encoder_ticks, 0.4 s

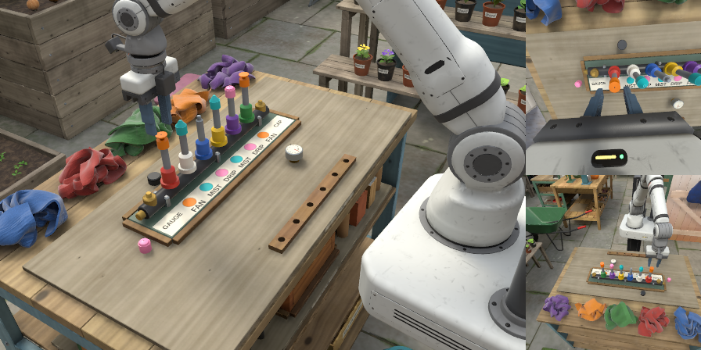R joints -18 34 86 0 60 10, 624 188 211, 0 0 -100, 14 -99 0, 37. Torso joints 537. Base. Camera -104 746 752, 51 -61 -61, -78 -62 -4
1839,2435,3030,2051,2725,2164,37,537,0,0,2048

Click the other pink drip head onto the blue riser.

1779,2413,3019,2051,2760,2072,37,537,0,0,2048
